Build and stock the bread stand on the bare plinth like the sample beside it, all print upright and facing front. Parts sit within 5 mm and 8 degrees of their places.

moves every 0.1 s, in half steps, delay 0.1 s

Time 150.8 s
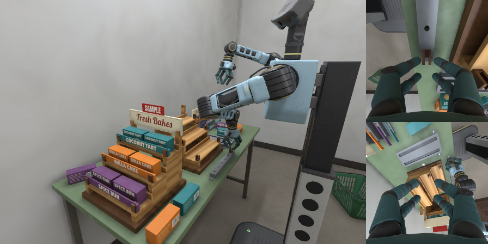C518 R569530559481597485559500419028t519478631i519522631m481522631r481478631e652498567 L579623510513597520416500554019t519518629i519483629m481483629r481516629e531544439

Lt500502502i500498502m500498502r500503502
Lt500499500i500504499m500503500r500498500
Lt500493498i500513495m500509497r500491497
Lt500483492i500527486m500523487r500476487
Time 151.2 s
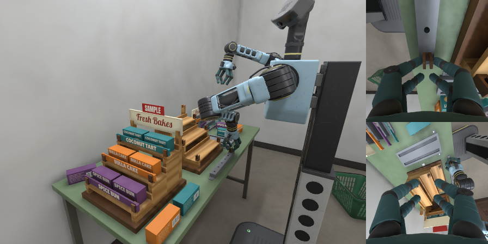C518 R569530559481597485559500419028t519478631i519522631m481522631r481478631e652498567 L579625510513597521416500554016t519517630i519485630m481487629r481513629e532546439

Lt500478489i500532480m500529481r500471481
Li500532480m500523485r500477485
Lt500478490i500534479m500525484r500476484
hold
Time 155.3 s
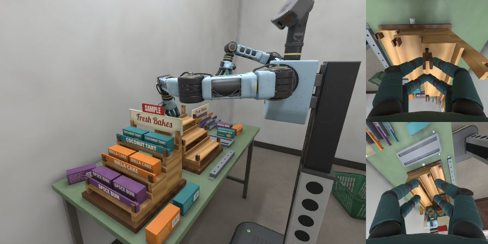C518 R568530559481597485559500419028t519478631i519522631m481522631r481478631e653498566 L487575491511597522417496555011t519515629i519487629m481495626r481505626e512520408

L500512498
L500512498
L502512498
L502512498
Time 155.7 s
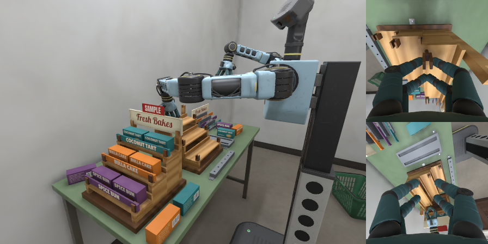C518 R568530559481597485559500419028t519478631i519522631m481522631r481478631e653498566 L487577491510597522417496555011t519515629i519487629m481495626r481505626e512520408

L502514498
L502512498
L502512498
L502512498
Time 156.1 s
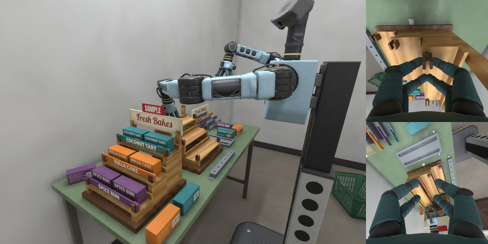C518 R568530559481597485559500419028t519478631i519522631m481522631r481478631e653498566 L487580491510597522417496555011t519515629i519487629m481495626r481505626e512521408

L502512498
L502512498
hold
hold
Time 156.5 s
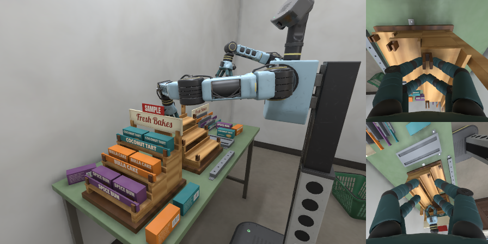C518 R568530559481597485559500419028t519478631i519522631m481522631r481478631e653498566 L487582491510597522417496555011t519515629i519487629m481495626r481505626e512522408

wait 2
Lt500489496i500519491m500513493r500487493
Lt500499500i500499500m500501500r500501500
Lt500502500i500498500m500498500r500502500
Lt500504500i500496500m500496500r500504500
hold
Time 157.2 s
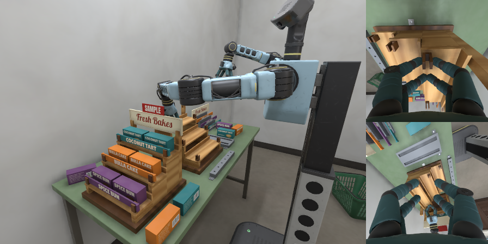C518 R568530559481597485559500419028t519478631i519522631m481522631r481478631e653498566 L487582491510597522417496555015t519516630i519485630m481494627r481507627e512522408

hold
Li500498501m500493502r500506502
Lt500501501i500497501m500491503r500509503
L500490496t500502501i500496501m500490503r500510503
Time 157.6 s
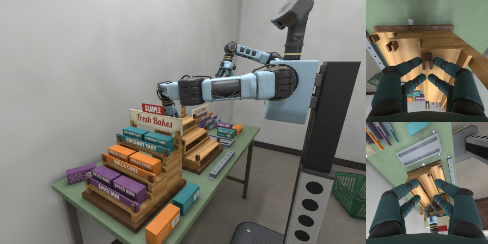C518 R568530559481597485559500419028t519478631i519522631m481522631r481478631e653498566 L487582491510597522417496555020t519519629i519483630m481490627r481510627e512522408

L500476496m500492503r500508503
L502462496500498500500t500502501
L502452496m500496501r500503501
L504444486500494500500i500499501
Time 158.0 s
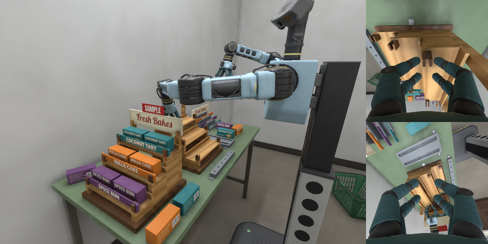C518 R568530559481597485559500419028t519478631i519522631m481522631r481478631e653498566 L487579491510597523417496555026t519521630i519479630m481480631r481520630e512521408

L504436472500490500500r500502500
L506424454500486498500
Re496496500 L508410434498482498500e498460438
L510400418498480498500e502454426
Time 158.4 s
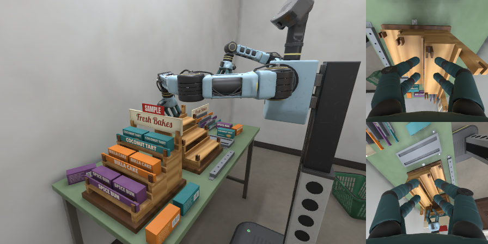C518 R568530559481597485559500419028t519478631i519522631m481522631r481478631e653498566 L487570488509597523414496551028t519522631i519478631m481478631r481522631e511518404

L510390404498478498500
L510390396498476496500
L507392388498474496500
L511400382498474496500
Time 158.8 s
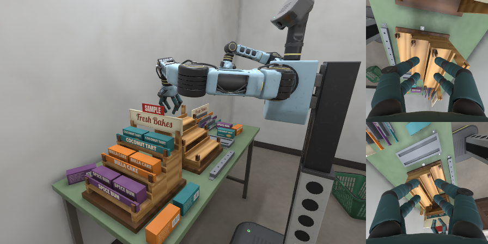C518 R568530559481597485559500419028t519478631i519522631m481522631r481478631e653498566 L488553474507597524408497540028t519522631i519478631m481478631r481522631e512511390

L519410378498474496500
L525424378498474496500
L531438386498478496500
L530450404498482496500
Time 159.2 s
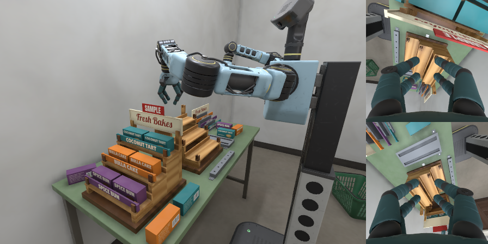C518 R568530559481597485559500419028t519478631i519522631m481522631r481478631e653498566 L491538455505597524403498526028t519522631i519478631m481478631r481522631e517507374

L524458426498488498500
L516470452498492498500
L508482472
hold
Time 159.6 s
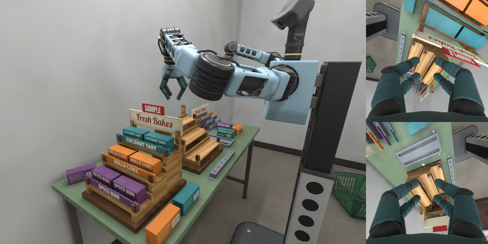C518 R568530559481597485559500419028t519478631i519522631m481522631r481478631e653498566 L495531442503597524402499518028t519522631i519478631m481478631r481522631e522507364

hold
L502498498
hold
hold
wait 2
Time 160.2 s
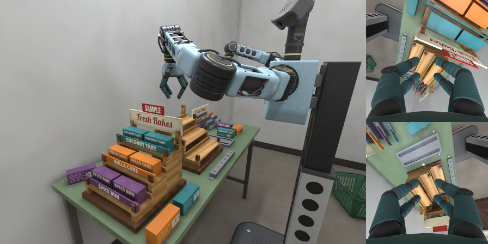C518 R568530559481597485559500419028t519478631i519522631m481522631r481478631e653498566 L495530440504597524401500517028t519522631i519478631m481478631r481522631e523507364

L504500500
hold
hold
L502498500
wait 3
B506497500
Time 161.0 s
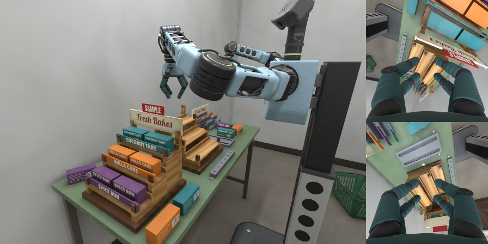C518 R568530559481597485559500419028t519478631i519522631m481522631r481478631e653498566 L495530441504597524401500517028t519522631i519478631m481478631r481522631e522507364

B517491499
B528485499
B537480498
B545476498
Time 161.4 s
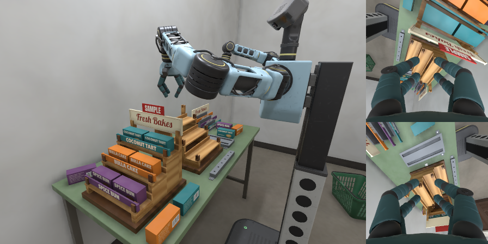C518 R563529569480597486559500419028t519478631i519522631m481522631r481478631e647498577 L489529451504597524401500517028t519522631i519478631m481478631r481522631e516507375

B549473498
B549473498
B546475498
B541478498
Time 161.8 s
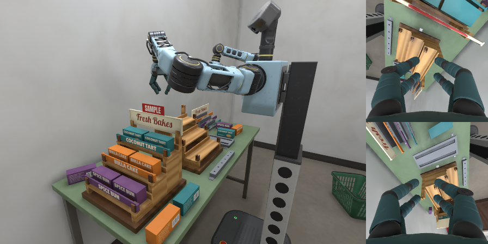C518 R551530592481597485558499419028t519478631i519522631m481522631r481478631e636498598 L477530474504597523402500518028t519522631i519478631m481478631r481522631e504507396

B534482498
B524487499
B512493499
hold
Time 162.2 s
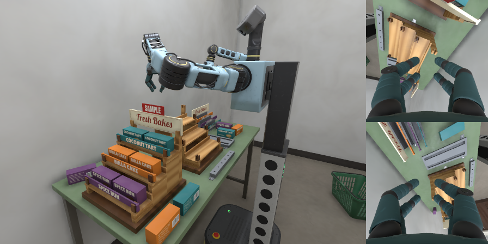C518 R546530603481597485558499419028t519478631i519522631m481522631r481478631e631498608 L471530486504597523402500518028t519522631i519478631m481478631r481522631e498507407

hold
hold
L498502500
hold
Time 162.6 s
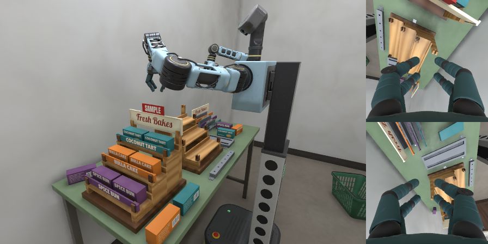C518 R547529601480597486558500418028t519478631i519522631m481522631r481478631e631498608 L472529484504597524402500518028t519522631i519478631m481478631r481522631e498507407

hold
hold
hold
hold
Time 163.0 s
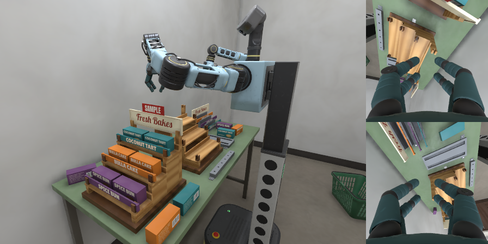C518 R546530602480597486558500418028t519478631i519522631m481522631r481478631e631498608 L471530485504597524402500518028t519522631i519478631m481478631r481522631e497507408

hold
hold
hold
hold
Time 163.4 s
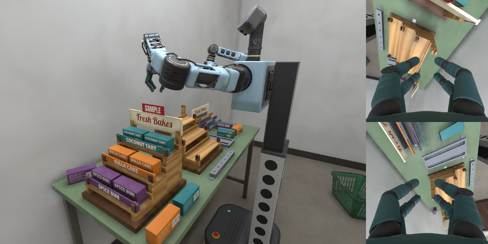C518 R546530602480597486558500418028t519478631i519522631m481522631r481478631e631498608 L471530485504597524402500518028t519522631i519478631m481478631r481522631e497507408

R504504504500508498500t500504500i500495500m500495500r500504500
R504510512498520498500
R502520524496534496500t500504500i500495500
R502530534494548494500i500496499m500496499r500503500
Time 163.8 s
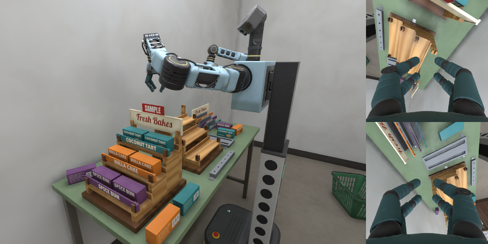C518 R546531603480597486553499415022t519481631i519519631m481518631r481481631e631498608 L471530485504597524402500518028t519522631i519478631m481478631r481522631e497507408

R502538546494560492500t500508497i500486495m500486495r500513496
R504544554494570490500t500502499i500495498m500495498r500504499
R504546558492576490500t500507498i500489496m500489496r500510496
R504548560492580490500t500497502i500507502m500507502r500495502e498508502
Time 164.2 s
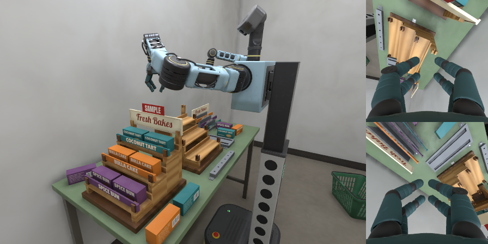C518 R546537611481598489521493403008t519486629i519510629m481510629r481489629e631500609 L471530485504597524402500518028t519522631i519478631m481478631r481522631e497507408

R504548562494582492500m500507503e496506502
R504548564494582492500i500508503e494504502
R504546566494580494500e494506502
R504546564494580494500e492506502
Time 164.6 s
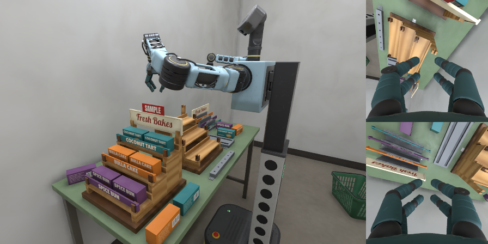C518 R547546623482598493470488405016t519483631i519516631m481516631r481484631e631501609 L471530485504597524402500518028t519522631i519478631m481478631r481522631e497507408

R504548564494580496500m500501500e492504502
R504548564494582496500
R504548564494582498500
R504548566494582498500
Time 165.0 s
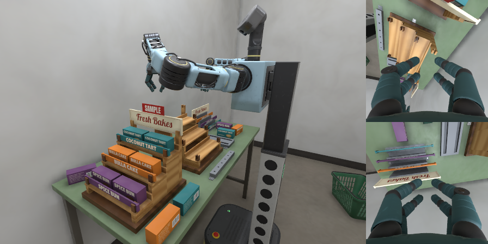C518 R547553632482598497435486425017t519483631i519516631m481516631r481484631e630502610 L471530485504597524402500518028t519522631i519478631m481478631r481522631e497507408

R504546564494582498500
R504546564494582500500
R504548564494582500500
R504548564496582502500
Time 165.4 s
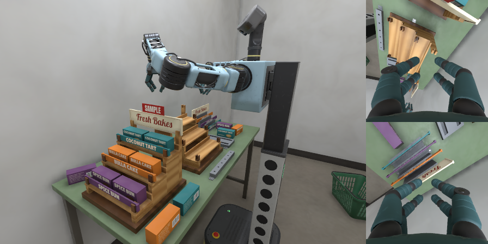C518 R547561643483599501409485462017t519483631i519516631m481516631r481484631e627504610 L471530485504597524402500518028t519522631i519478631m481478631r481522631e497507408

R504548564496580502500e468502502
R504550562496580504500
R504554556496580504500
R504558550496578504500
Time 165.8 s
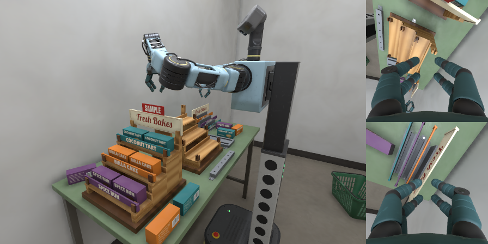C518 R548569654484599505402483507017t519483631i519516631m481516631r481484631e622505611 L471530485504597524402500518028t519522631i519478631m481478631r481522631e497507408

R502560540496570504500
R502558528496558504500
R502546516498544504500
R502534508500530504500
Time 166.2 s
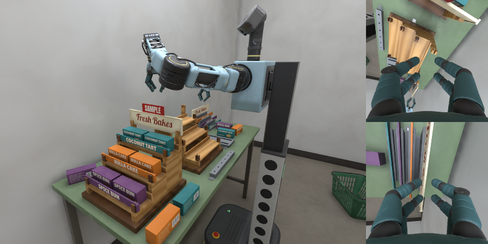C518 R548579661484598508412482544017t519483631i519516631m481516631r481484631e617508611 L471530485504597524402500518028t519522631i519478631m481478631r481522631e497507408

R502520502
R502512498500508502500
hold
hold
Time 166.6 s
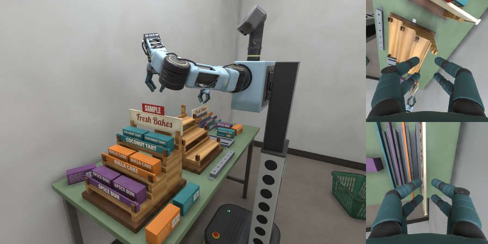C518 R548583662484598510417481553017t519483631i519516631m481516631r481484631e616509611 L471530485504597524402500518028t519522631i519478631m481478631r481522631e497507408

hold
hold
R502514498
R502532498500500498500
R502554498
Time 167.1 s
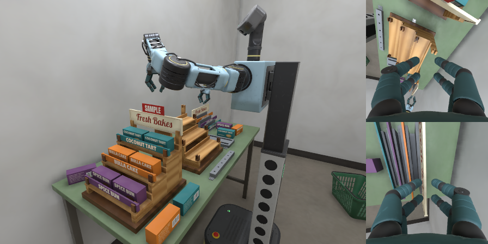C518 R548584662484598510417481553017t519483631i519516631m481516631r481484631e616510611 L471530485504597524402500518028t519522631i519478631m481478631r481522631e497507408

R500572498
R498582500
R498582500t500501500m500499500
R500570500t500505499i500493498m500493498r500506498
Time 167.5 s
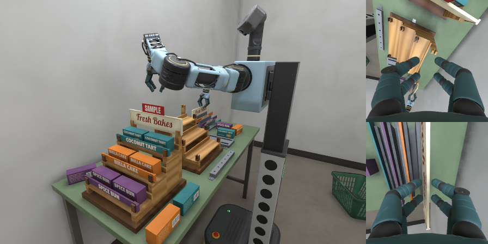C518 R547596662485598509417482553017t519483631i519516631m481516631r481484631e613514611 L471530485504597524402500518028t519522631i519478631m481478631r481522631e497507408

R500554500t500503500i500497500m500497500r500502500
R500534498t500506498i500491497m500491497r500509497
R502516498502502500500t500500501i500501501m500501501r500498501
Rr500499501
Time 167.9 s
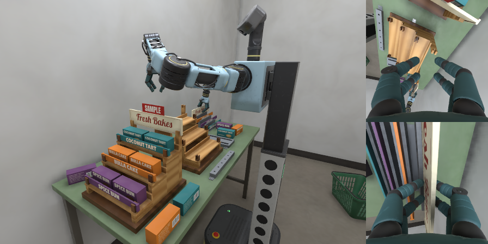C518 R547605662485598510417482553006t519488630i519510630m481510630r481489629e609520611 L471530485504597524402500518028t519522631i519478631m481478631r481522631e497507408

Rt500503501i500499502m500498502r500496502
Rt500505500i500497501r500498501
Rt500506500i500495500m500495500
Rt500501500i500494500m500499500
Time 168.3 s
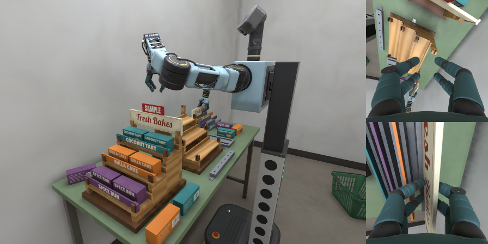C518 R547605662485598510417482553004t519490631i519511631m481510632r481486631e609520611 L471530485504597524402500518028t519522631i519478631m481478631r481522631e497507408

Rt500503499i500495499m500494498r500504499
Rt500510495i500487494m500485493r500513495
Rt500516492i500480488m500478488r500521490
Rt500518491i500478487m500477487r500521489
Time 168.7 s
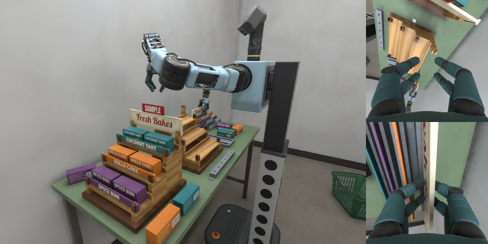C518 R547605662485598510417482553001t519490632i519508631m481508631r481490630e609519611 L471530485504597524402500518028t519522631i519478631m481478631r481522631e497507408

Rr500519490
Rt500516492
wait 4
R502498500
hold
hold
hold
R500482498
R502462498
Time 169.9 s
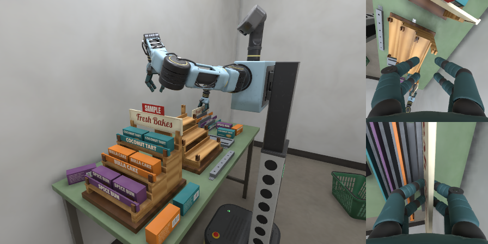C518 R547605662485598510417482553000t519491631i519507631m481507631r481491630e609520611 L471530485504597524402500518028t519522631i519478631m481478631r481522631e497507408

R500436498
R500414494500500502500
R492392480t499517491m500479488
R482376460502500504500e534448502
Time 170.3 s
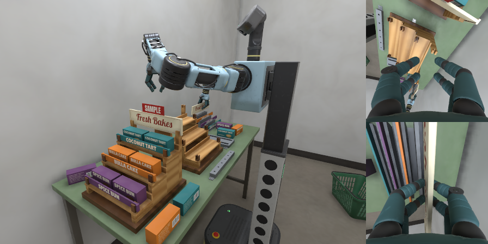C518 R547595662485598510417482553000t519491631i519507631m481507631r481491630e612516611 L471530485504597524402500518028t519522631i519478631m481478631r481522631e497507408

R468378432502500504500e532446498
R456388410502500504500e524452496
R446408390502500504500e508460496
R437426376502500504500e494468496
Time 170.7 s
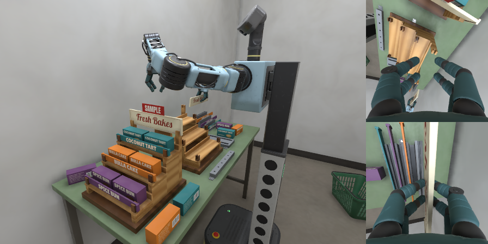C518 R541576651482598512418479553000t519491631i519508631m481507631r481491630e618508611 L471530485504597524402500518028t519522631i519478631m481478631r481522631e497507408

R433446366502500504500e482468494
R431458360502500504500
R431470358502500504500
R429478356
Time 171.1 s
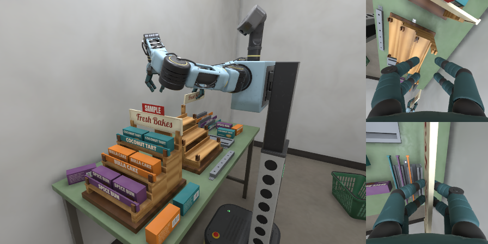C518 R530567631480597514418476553000t519491631i519508631m481507631r481491630e617502610 L471530485504597524402500518028t519522631i519478631m481478631r481522631e497507408

R429484356500500504500e432470484
R431486356500500504500
R433488356502498506500
R435486354
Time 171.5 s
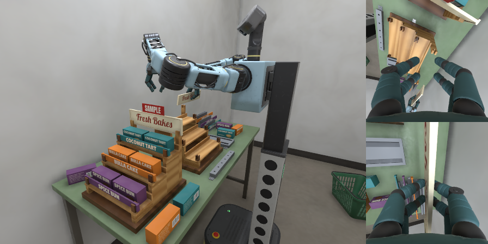C518 R518564608479596515419474553000t519491631i519508631m481507631r481491630e607498608 L471530485504597524402500518028t519522631i519478631m481478631r481522631e497507408

R439480352502500506500e414472462
R443472352e412470454
R451464352502500506500e418466448
R457456354e422468444
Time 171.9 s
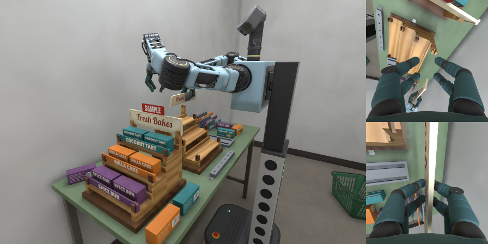C518 R507560581476596517420471552000t519491631i519508631m481507631r481491630e590492601 L471530485504597524402500518028t519522631i519478631m481478631r481522631e497507408

R459456354502498506500e422470436
R457458354e420474426
R453470354500500504500e416482416
R449482358500500504500e416490408
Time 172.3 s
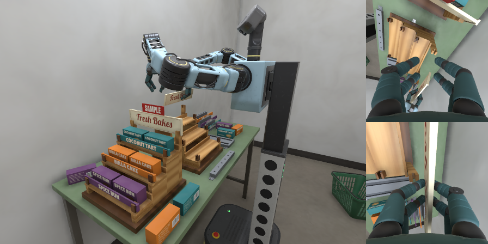C518 R500554560474595518420468551000t519491631i519508631m481507631r481491630e580488592 L471530485504597524402500518028t519522631i519478631m481478631r481522631e497507408

R451500368500500504500
R457516386
R470528418500500504500t500516492i500478487
R482534450
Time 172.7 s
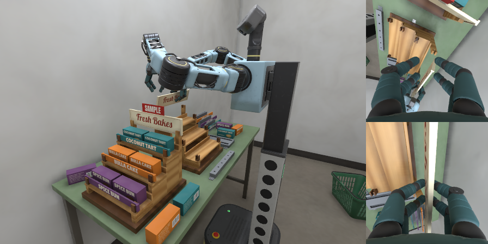C518 R492555539473594519421467551000t519491631i519508631m481507631r481491630e567487578 L471530484504597524402500518028t519522631i519478631m481478631r481522631e497507408

R492528476
hold
hold
R504500500500498502500
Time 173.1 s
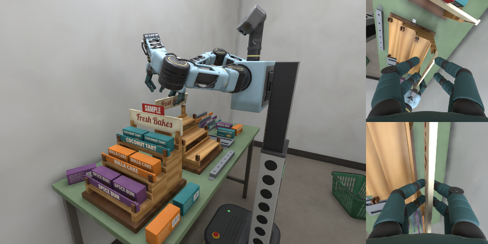C518 R490559535472594519421466551000t519491631i519507631m481507631r481491630e563490573 L471530485504597524402500518028t519522631i519478631m481478631r481522631e497507408

hold
hold
hold
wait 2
R504500502
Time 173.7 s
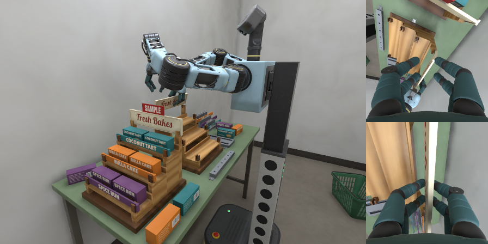C518 R490559535471594519421466551000t519491631i519507631m481507631r481491630e563490573 L471530485504597524402500518028t519522631i519478631m481478631r481522631e497507408

R506500504
hold
hold
hold
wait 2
